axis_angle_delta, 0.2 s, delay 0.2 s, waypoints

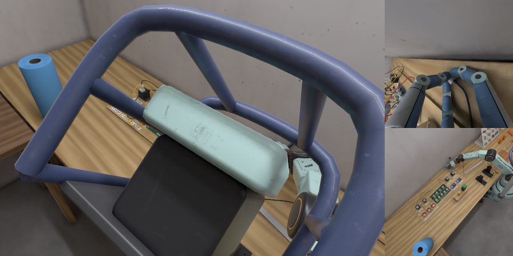R 674 379 874, 45 66 -59, -33 -49 -80, 7, tips 0 -4 144, 14 3 145, -15 3 145. Base. Camera -99 135 1679, 56 47 -69, 67 -74 4

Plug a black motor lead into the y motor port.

position: -0.1 0.1 0.2; rotation: -0.94 -0.34 -0.10 0.7; gripper: 0.0; thumb: 0.0 1.2 -0.7; index: -1.9 -0.6 -1.1; middle: 2.0 -0.6 -1.2
base: 0.0 0.0 0.0
